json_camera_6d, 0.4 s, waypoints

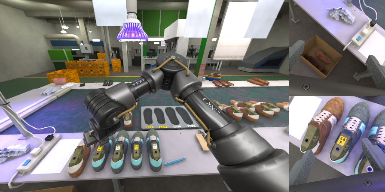R -215 199 457, -45 53 72, 75 -22 63, 84. L -620 254 176, -42 27 87, 82 -30 49, 110. Base. Head -24 26. Camera 577, 0 -90 -44
{"right": {"position": [-0.215, 0.199, 0.457], "rotation": [-0.491, -0.818, 0.301, 0.749, -0.219, 0.625], "gripper": 0.084}, "left": {"position": [-0.620, 0.254, 0.176], "rotation": [-0.389, -0.916, 0.095, 0.822, -0.298, 0.485], "gripper": 0.110}, "base": [0.000, 0.000, 0.000], "head": [-0.417, 0.456]}

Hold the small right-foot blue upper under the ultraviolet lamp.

{"right": {"position": [-0.228, 0.207, 0.496], "rotation": [-0.197, -0.784, 0.588, 0.969, -0.064, 0.239], "gripper": 0.084}, "left": {"position": [-0.620, 0.253, 0.176], "rotation": [-0.389, -0.916, 0.095, 0.822, -0.299, 0.485], "gripper": 0.110}, "base": [0.000, 0.000, 0.001], "head": [-0.417, 0.455]}
